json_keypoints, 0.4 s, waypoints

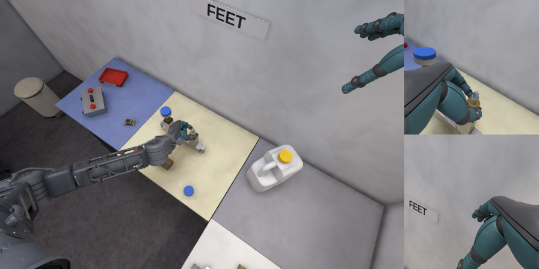R 618 -43 1415, 21 49 -84, 91 22 36, 96, tips 15 -12 123, 21 106 124, 4 106 125, -13 107 122. L 525 287 933, 53 -45 -72, -65 -76 -1, 10, tips 16 -29 124, 16 -63 125, 7 -44 63, -10 -43 56. Camera 214 35 1675, 39 25 -89, 55 -84 0
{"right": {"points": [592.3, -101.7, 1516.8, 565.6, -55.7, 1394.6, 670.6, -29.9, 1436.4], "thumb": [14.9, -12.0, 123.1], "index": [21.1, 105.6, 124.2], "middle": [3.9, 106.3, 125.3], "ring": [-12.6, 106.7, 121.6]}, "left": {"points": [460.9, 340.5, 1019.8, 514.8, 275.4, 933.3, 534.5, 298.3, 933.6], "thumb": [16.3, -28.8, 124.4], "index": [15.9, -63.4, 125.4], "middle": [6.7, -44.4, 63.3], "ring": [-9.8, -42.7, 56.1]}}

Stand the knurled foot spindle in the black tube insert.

{"right": {"points": [592.3, -101.7, 1516.7, 565.6, -55.7, 1394.5, 670.6, -29.9, 1436.3]}, "left": {"points": [479.6, 334.3, 1035.7, 504.4, 266.3, 933.9, 551.8, 316.1, 935.5], "thumb": [15.3, 4.9, 123.5], "index": [15.6, -92.8, 125.3], "middle": [6.7, -43.4, 70.3], "ring": [-9.8, -40.9, 61.1]}}
